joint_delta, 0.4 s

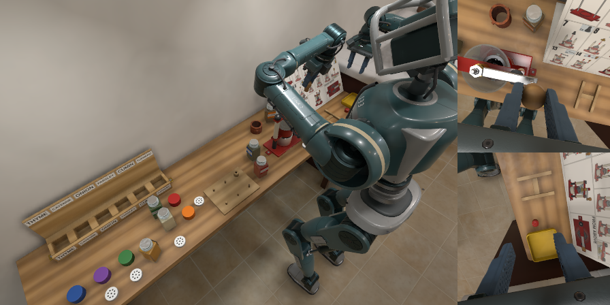R joints 90 81 -71 123 -80 106 -47, 341 -351 273, 0 0 -100, 100 -1 0, 48. L joints 102 -3 -84 90 -92 99 93, 399 -99 290, 25 4 -97, 0 -100 -4, 27. Torso joints 415. Base. Camera -94 697 905, 52 -39 -76, -64 -77 -4

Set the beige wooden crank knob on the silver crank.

L481490471490481490495492 B500500500
